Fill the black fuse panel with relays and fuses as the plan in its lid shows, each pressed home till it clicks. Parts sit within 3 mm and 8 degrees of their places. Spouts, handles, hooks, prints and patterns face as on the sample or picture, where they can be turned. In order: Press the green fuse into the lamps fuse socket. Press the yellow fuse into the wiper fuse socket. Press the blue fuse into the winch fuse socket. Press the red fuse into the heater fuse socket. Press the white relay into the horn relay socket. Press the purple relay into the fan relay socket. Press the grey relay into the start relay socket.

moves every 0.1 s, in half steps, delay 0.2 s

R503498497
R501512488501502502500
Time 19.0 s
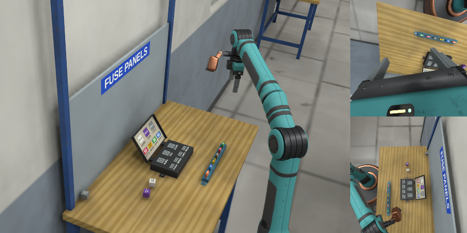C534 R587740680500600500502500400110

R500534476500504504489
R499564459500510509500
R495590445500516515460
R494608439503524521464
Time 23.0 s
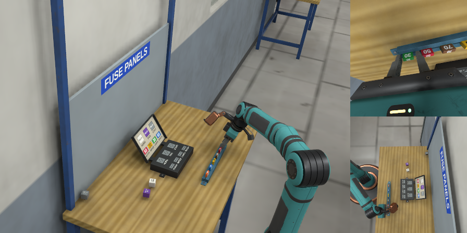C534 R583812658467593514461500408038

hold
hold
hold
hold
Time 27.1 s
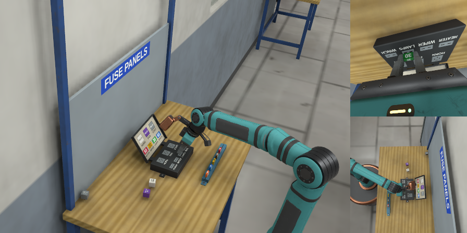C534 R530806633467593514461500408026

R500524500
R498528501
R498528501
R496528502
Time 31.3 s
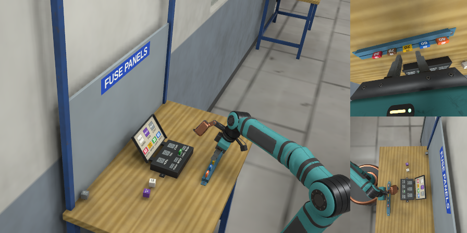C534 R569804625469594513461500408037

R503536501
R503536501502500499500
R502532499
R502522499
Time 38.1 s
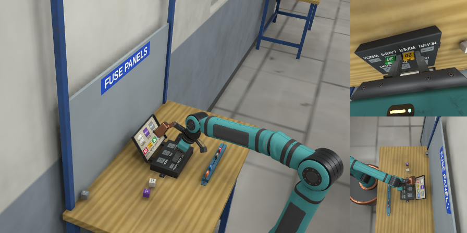C534 R525807622469594513461500408037

R502464499
R519446494
R551446488
R584458482
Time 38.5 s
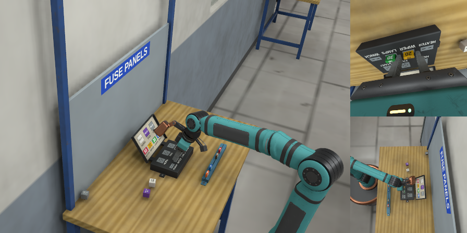C534 R525805622469594513461500408037

R611474478
R623490475
R627500475502502499500
R623512475
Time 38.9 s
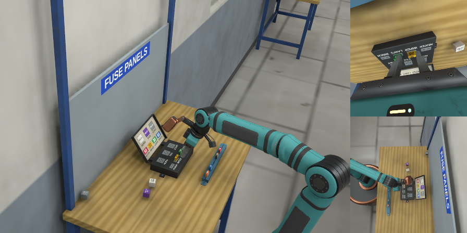C534 R536798620469594513461499408037

R613520477
R593528482
R567532487499500498500
R541530493
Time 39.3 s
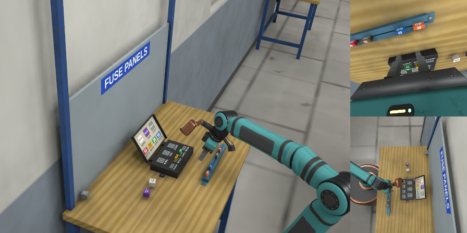C534 R555799616469594514460500408037

hold
hold
hold
hold
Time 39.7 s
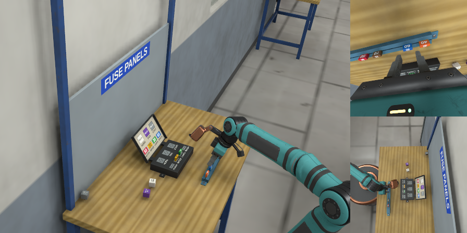C534 R564804614469594513460500408037

R502510499
R502524499
R502534499
R503536501
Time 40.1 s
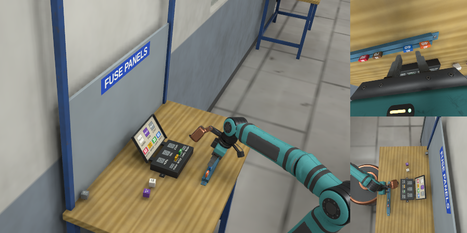C534 R564805614469594513460500408037

R502530499
R503522501
R502514499
hold
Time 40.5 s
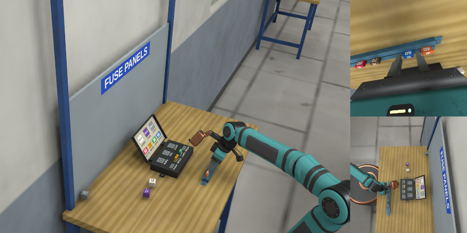C534 R564811614469594513460500408037

hold
hold
R503498501500500500463
hold
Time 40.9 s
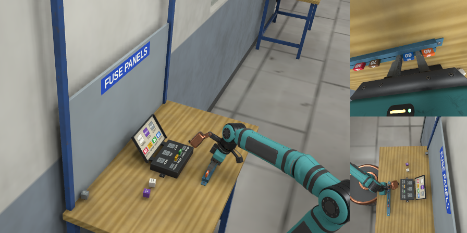C534 R564812614469594513460500408037

hold
hold
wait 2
R502474499
R499450503
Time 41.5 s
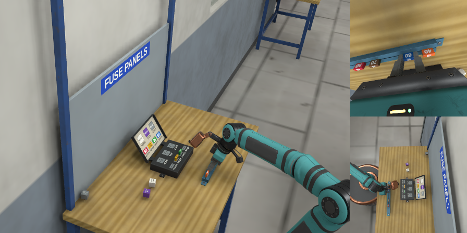C534 R564812614469594513460500408026

R480432520
R460430542
R435442569
R418458586
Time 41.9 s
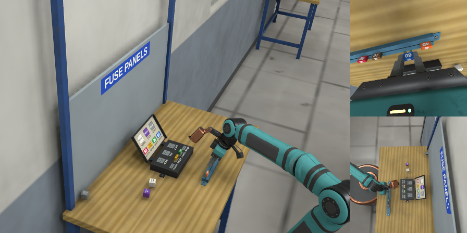C534 R564806615469594514460500408026

R410476596
R406488598
R411500593
R420510585
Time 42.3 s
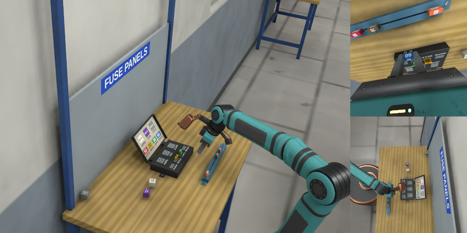C534 R550798629470594513460500408026

R438520566
R457524546
R478518523
hold
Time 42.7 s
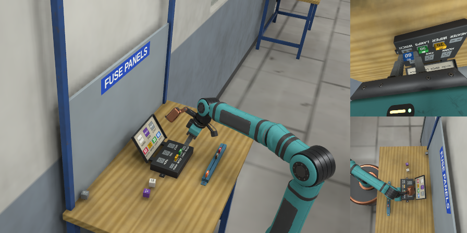C534 R537801643470594513460500408026

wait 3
R502498499
hold
hold
R501502497500498500500
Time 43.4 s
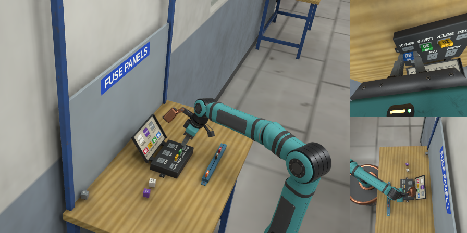C534 R535803645469594513460500408026

R501508497
R501512497
R502512499
R502512499
R502512499
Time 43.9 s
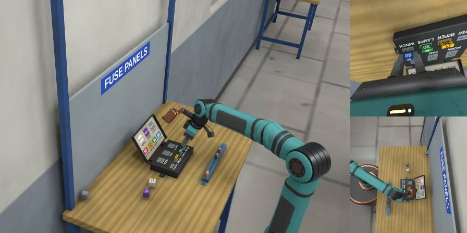C534 R535804645469594513461500408026

hold
hold
hold
hold
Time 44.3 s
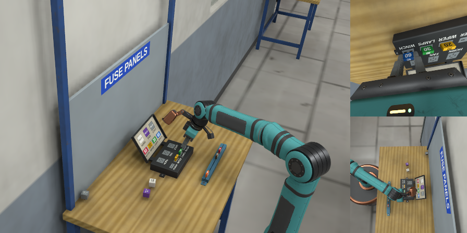C534 R535806645469594513461500408026

R502510499
R502518499
R500526500
R498530501
R498532501
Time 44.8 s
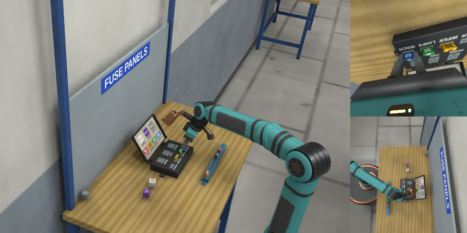C534 R535807645469594513461500408026

R496530502
R496532502
R496530502
R498520501
R500508500
R502502499
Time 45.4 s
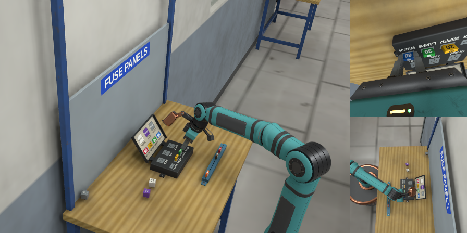C534 R535808645469594513461500408026

R502496499
R502494499
hold
hold
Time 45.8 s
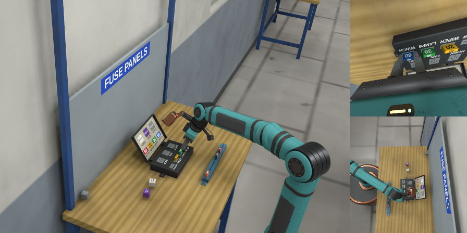C534 R535808645469594513461500408026

R502494499501500502511
hold
hold
hold
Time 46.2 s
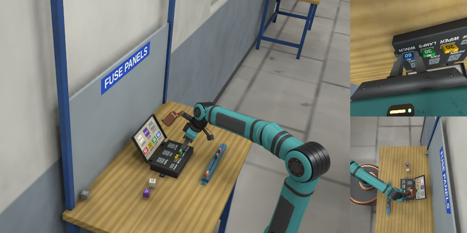C534 R535807645470594513461500408037

R501494497
R503474497
R508452499
R538442501
R574448504
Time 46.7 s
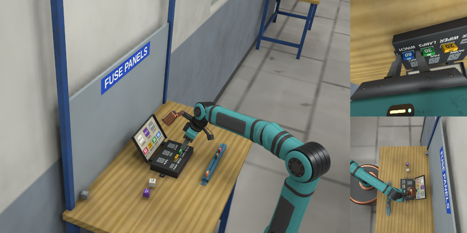C534 R535807645469594513461500408037

R610464505
R628478506501500502500
R637494506
R638506508
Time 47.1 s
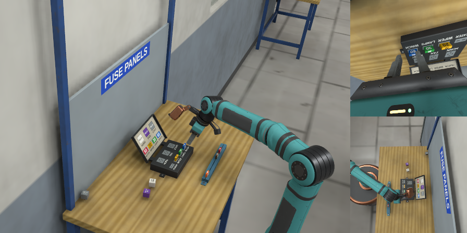C534 R544798646469594513461500408037

R630516507
R619524505502502499500
R592530504
R564534502
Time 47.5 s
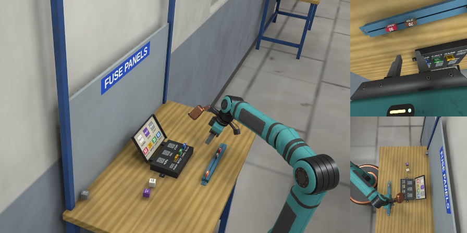C534 R565799647468594513461500408037

R536526501500500500500
hold
hold
hold
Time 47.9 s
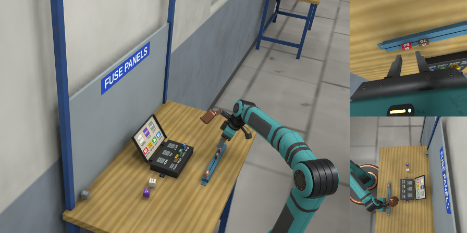C534 R578804647468594514460500408037

hold
R501510497
R501522497
R501534497
R502536499
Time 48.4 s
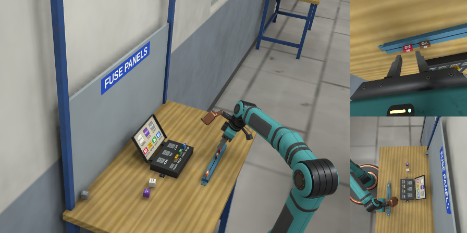C534 R578805648468594514461500408037

R502530499
R502522499
R502512499
R504506498
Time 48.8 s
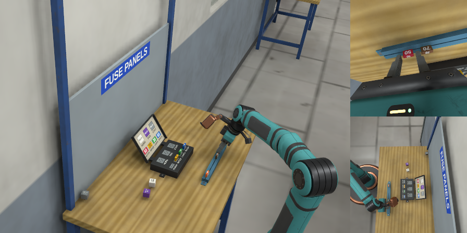C534 R578810647468594514461500408037

hold
hold
R501498497500500500463
hold
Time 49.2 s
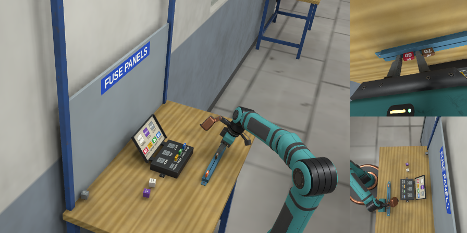C534 R578812648468594514461500408037

hold
hold
hold
hold
R504474498
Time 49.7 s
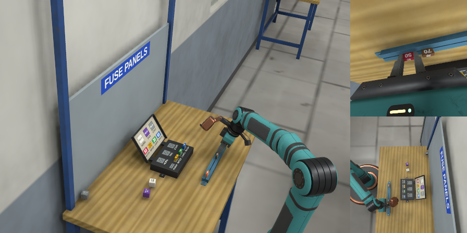C534 R578812647468594514461500408026

R501448497
R485424487
R462416474
R434424457
R414436442
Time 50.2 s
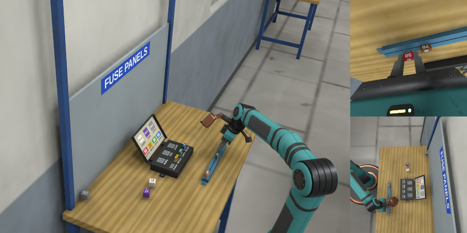C534 R578806647468594514461500408026

R402454435
R393466430
R393476428
R390484427
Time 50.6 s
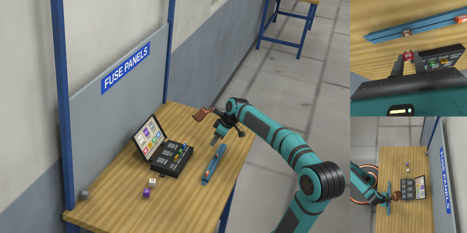C534 R565796639468594514460500408026

R390494427
R387500426
R388510428
R391516429
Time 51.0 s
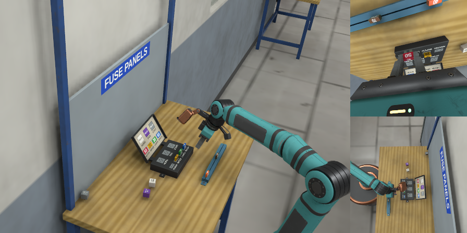C534 R547793628468594514460500408026

R400528434
R412536441
R436542456
R459542473
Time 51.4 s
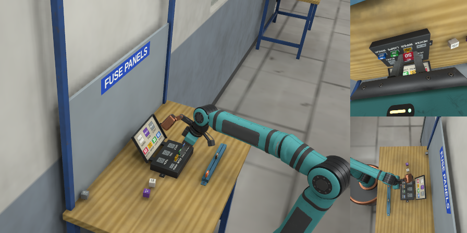C534 R529795617468594514460500408026

R480530485
hold
hold
R504500498
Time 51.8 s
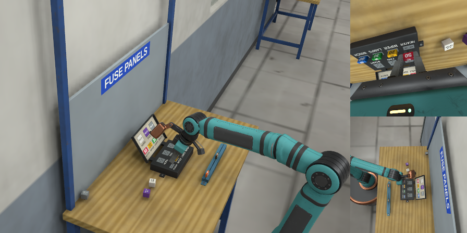C534 R520802611468594514461500408026

hold
hold
R502498499
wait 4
R502502499
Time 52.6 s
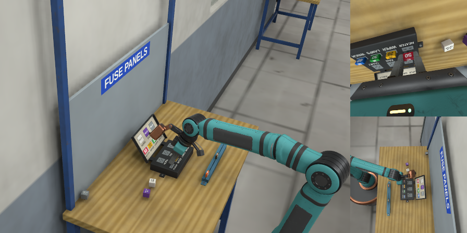C534 R520803611468594514461500408026

R500508500
R500512500
R500512500
R502512499
R502512499
